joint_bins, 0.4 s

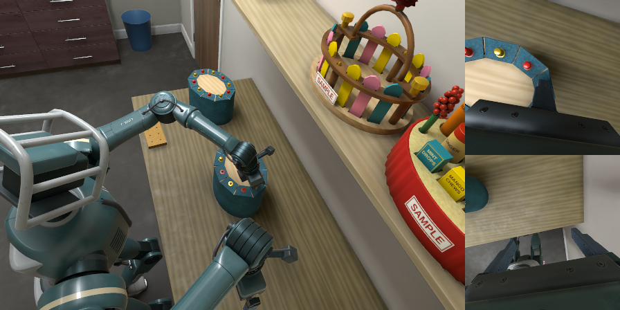R joints -14 140 38 92 -41 100 -150, 381 -288 415, 0 0 -100, 0 -100 0, 110. L joints 106 14 -104 73 -90 74 -121, 600 51 189, 35 0 -93, 0 -100 0, 0. Torso joints 347. Base. Camera 262 -437 1080, 26 56 -79, 94 -33 7

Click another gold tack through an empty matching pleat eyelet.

130 127 128 129 128 129 129 255 134 129 132 129 132 134 127 0 127 128 128 128
